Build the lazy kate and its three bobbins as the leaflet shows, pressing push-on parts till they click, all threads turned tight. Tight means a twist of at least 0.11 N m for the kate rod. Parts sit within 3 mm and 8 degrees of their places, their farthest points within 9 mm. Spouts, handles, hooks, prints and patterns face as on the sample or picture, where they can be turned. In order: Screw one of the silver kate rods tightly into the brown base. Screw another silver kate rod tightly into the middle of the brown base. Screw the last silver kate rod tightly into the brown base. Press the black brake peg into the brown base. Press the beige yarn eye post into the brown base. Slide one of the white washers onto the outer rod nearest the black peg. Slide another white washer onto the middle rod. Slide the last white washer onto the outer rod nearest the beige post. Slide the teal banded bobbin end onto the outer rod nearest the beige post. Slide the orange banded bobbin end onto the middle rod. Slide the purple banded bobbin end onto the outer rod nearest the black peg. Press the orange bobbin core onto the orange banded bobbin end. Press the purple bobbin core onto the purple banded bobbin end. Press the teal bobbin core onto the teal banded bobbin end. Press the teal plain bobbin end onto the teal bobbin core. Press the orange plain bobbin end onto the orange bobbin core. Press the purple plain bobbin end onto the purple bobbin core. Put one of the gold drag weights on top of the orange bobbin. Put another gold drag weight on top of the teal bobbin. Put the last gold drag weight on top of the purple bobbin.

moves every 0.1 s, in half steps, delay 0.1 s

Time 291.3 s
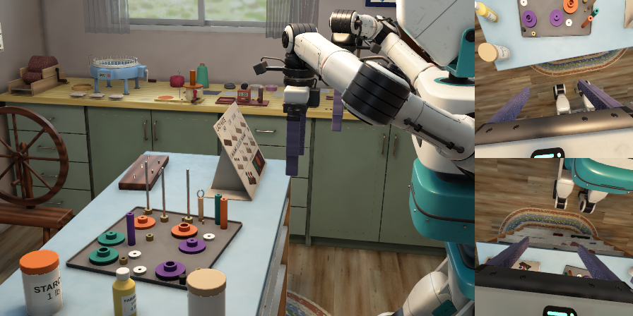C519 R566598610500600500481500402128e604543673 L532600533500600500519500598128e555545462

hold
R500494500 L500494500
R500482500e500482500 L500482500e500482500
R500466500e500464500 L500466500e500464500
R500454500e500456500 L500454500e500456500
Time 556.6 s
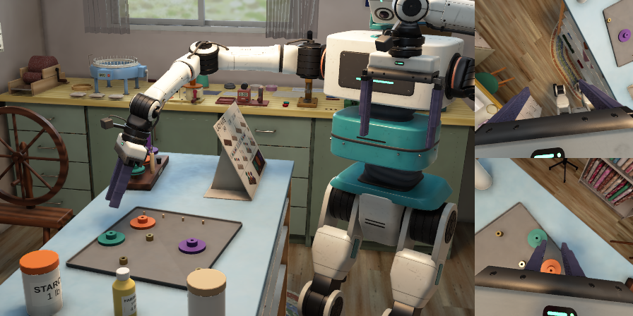C519 R417647578466593485459500591039e473561651 L582583521500600500418500557128e655528514

R503518456499502502500
R502512471
R500506483
R500502489
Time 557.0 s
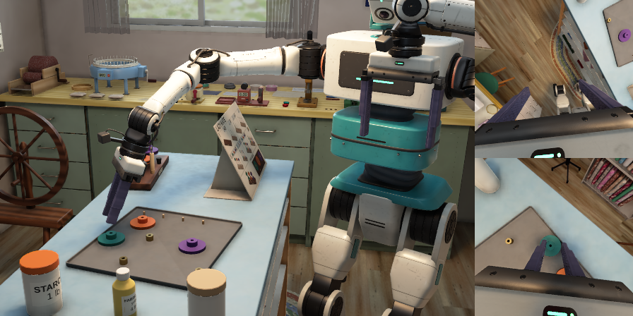C519 R418651567466593485460500591039e475564639 L582583521500600500418500557128e655528514

hold
hold
hold
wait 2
R500514500
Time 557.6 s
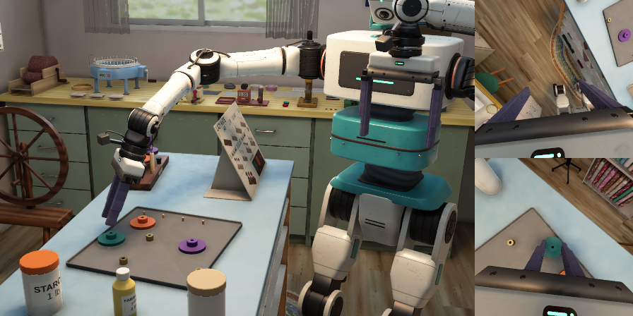C519 R418651565465593485459500591039e475565638 L582583521500600500418500557128e655528514

R500526500
R501534498
R499534497
R500528500
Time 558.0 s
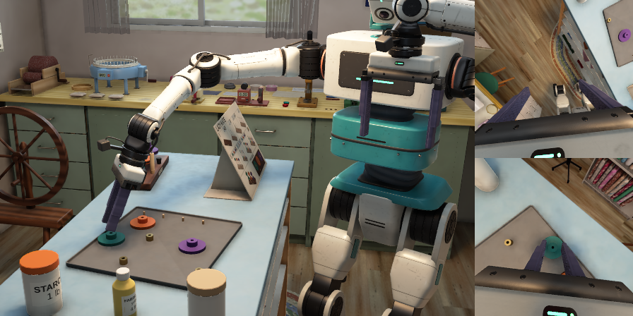C519 R418656565465593485460500591039e475567637 L582583521500600500418500557128e655528514

R500518500
R500512500
R501508498
hold
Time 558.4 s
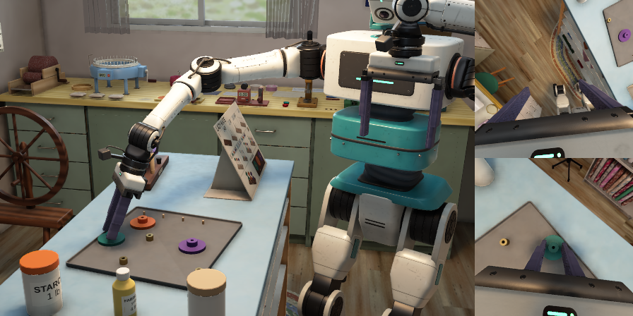C519 R418661565465593485459500591039e476570635 L582583521500600500418500557128e655528514

hold
R499500502500500500461
hold
hold
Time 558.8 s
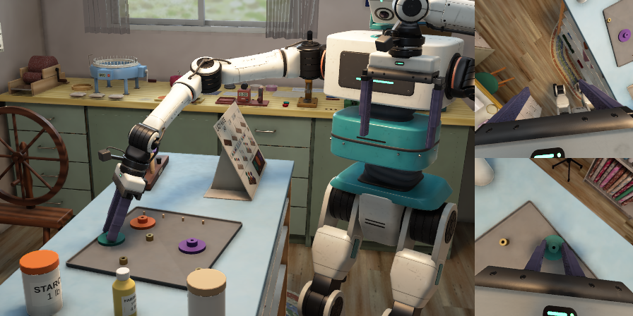C519 R418662565465593485459500591039e476570635 L582583521500600500418500557128e655528514

hold
hold
hold
R500482500
R501462504
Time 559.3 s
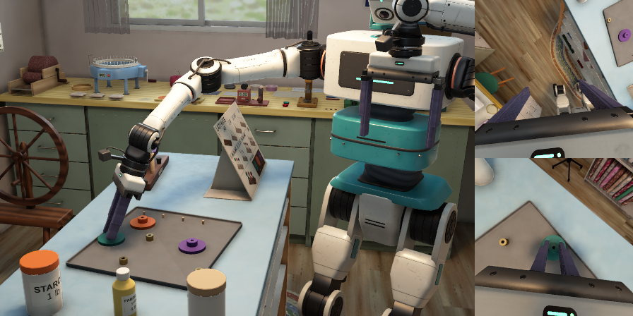C519 R418661565465593485459500591026e476570635 L582583521500600500418500557128e655528514

R499442521
R498430542
R496436564e490460575 Le500500500
R496450583e495466585
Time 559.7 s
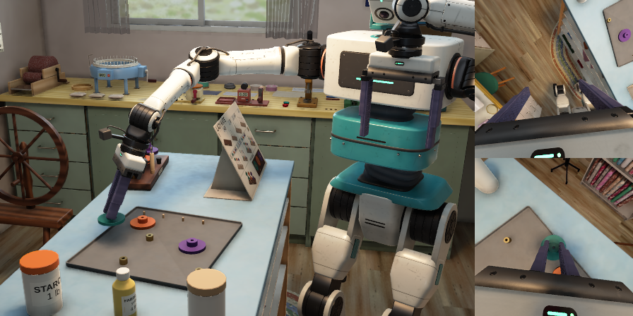C519 R417648571465592484459500591026e474564643 L582583521500600500418500557128e655528514

R497460592
R498464597
R496464596
R496460594
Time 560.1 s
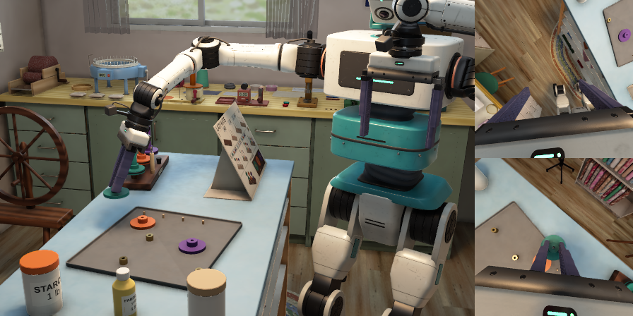C519 R417639592465592484459500591026e474559665 L582583521500600500418500557128e655528514

R495458592
R495460594
R496460594
R497458592
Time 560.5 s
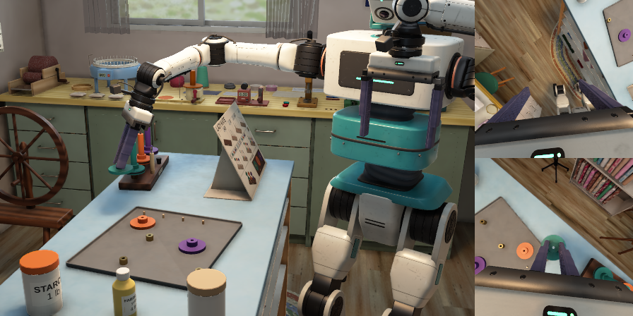C519 R416629614465592484459500591026e480559684 L582583521500600500418500557128e655528514

R495458592
R496462594
R496466596
R496468596e539526546
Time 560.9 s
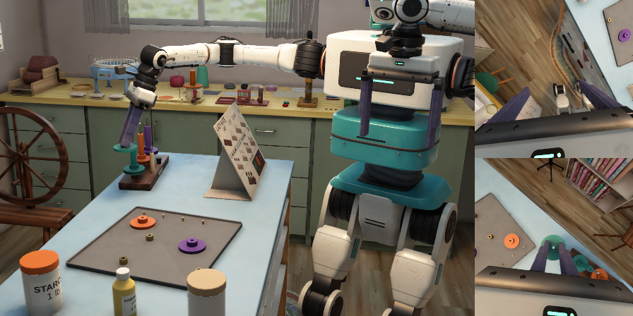C519 R415620635465593484459500591025e488563699 L582583521500600500418500557128e655528514

R495472598e535528538
R496474596
R497476582
R496482564
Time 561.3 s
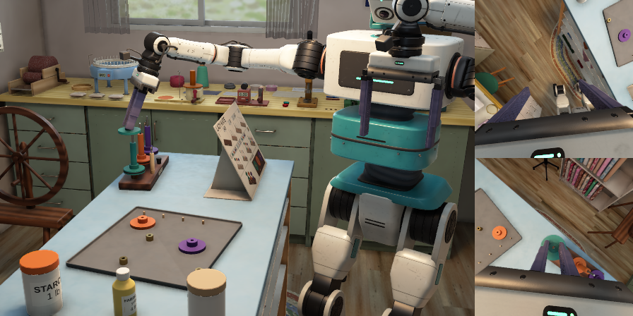C519 R414614656465593484459500591025e497568708 L582583521500600500418500557128e655528514

R497494544
R499504527
R498506512
R499508504
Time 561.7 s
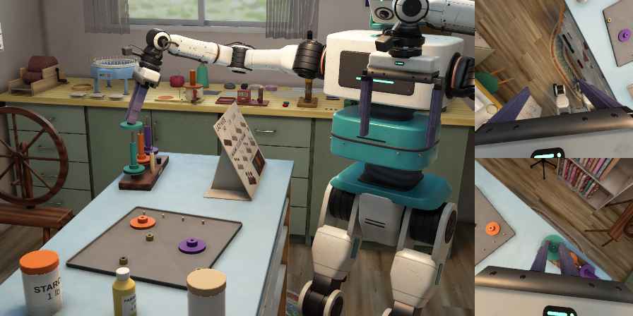C519 R414613665465593485459500591025e500570711 L582583521500600500418500557128e655528514

hold
hold
hold
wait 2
R500510500
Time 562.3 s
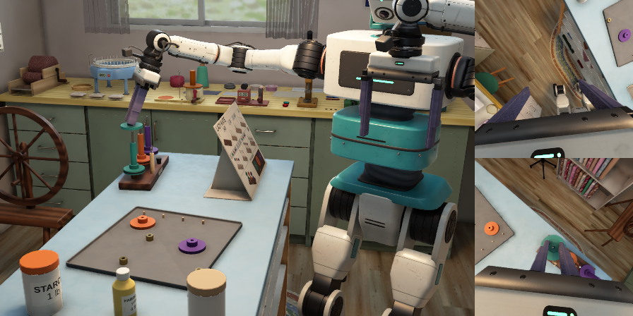C519 R414614665465593485459500591025e500570711 L582583521500600500418500557128e655528514

R502522501
R501526503
R499528502
R501534503e507508505
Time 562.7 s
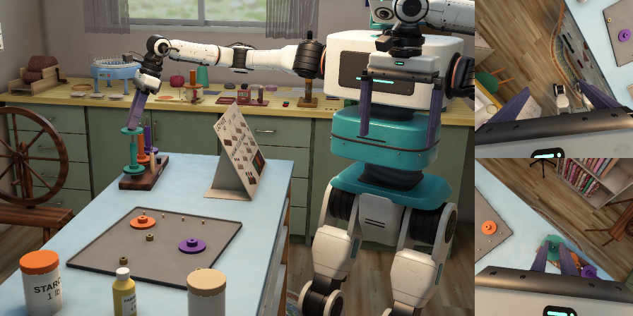C519 R414618665465593485459500591025e501570712 L582583521500600500418500557128e655528514

R501538504e509512505
R501534504
R501526504
R501520504
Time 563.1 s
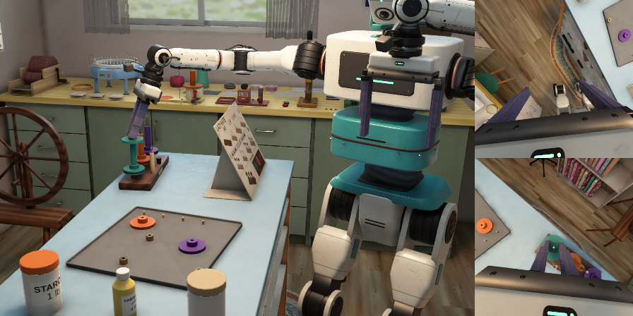C519 R414626665465592484459500591025e502572712 L582583521500600500418500557128e655528514

R501520504
R503526503501500496500
R505532504
R507536505
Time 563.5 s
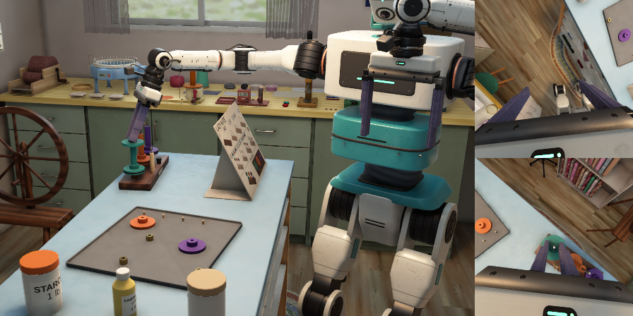C519 R414628665465592484459500591025e502572713 L582583521500600500418500557128e655528514

R509536505500500494500
R509542505
R509544505
R509546505
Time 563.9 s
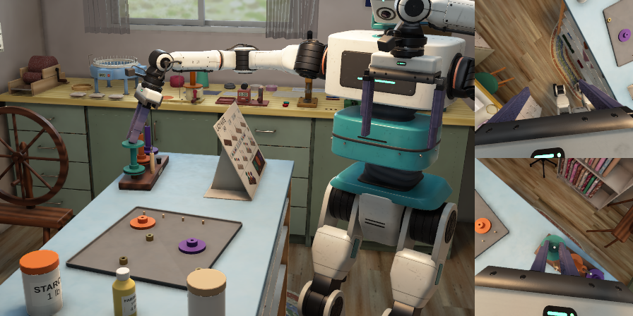C519 R414629665464592484459500591025e503571713 L582583521500600500418500557128e655528514

R509546505501500490500
hold
hold
R509544505501514490500
R509544505501528490500
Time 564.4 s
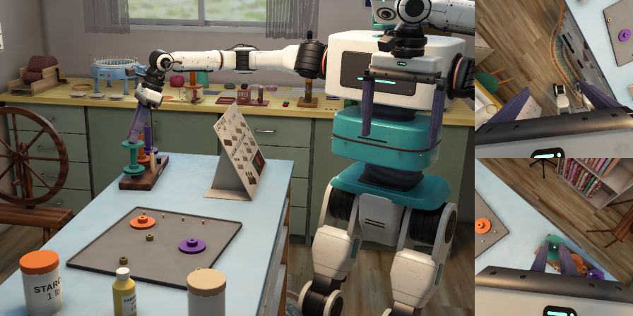C519 R414629665463592484460500592025e503571713 L583583521500600500418500557128e655528514

R507534505501528492500e495500496
R504524506500520494500e497504497
R504514508502512494500e497502497
R502508507502508494500
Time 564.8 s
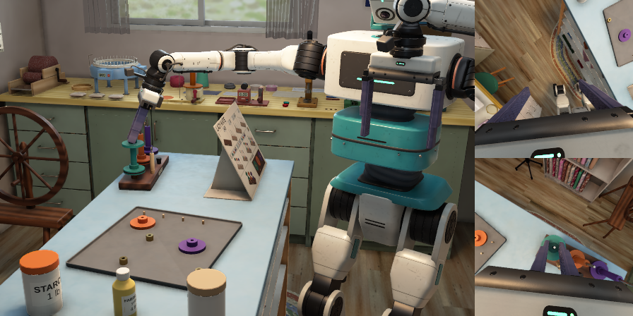C519 R414629665462592490477500597025e502572713 L582583521500600500418500557128e655528514

R502504507
R500502506501502498514 L497500501
R502500507
R502500507503502499500
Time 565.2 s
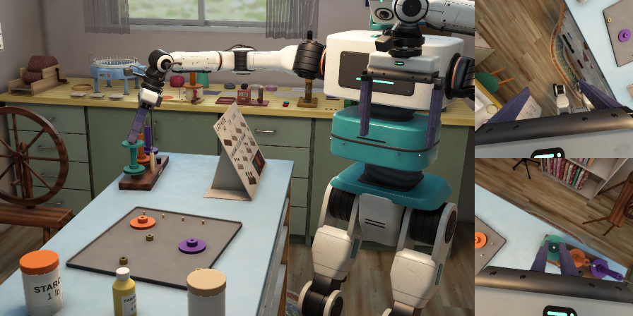C519 R414628665462592491479501598025e502571712 L582583521500600500418500557128e655528514

hold
hold
R499500497
hold
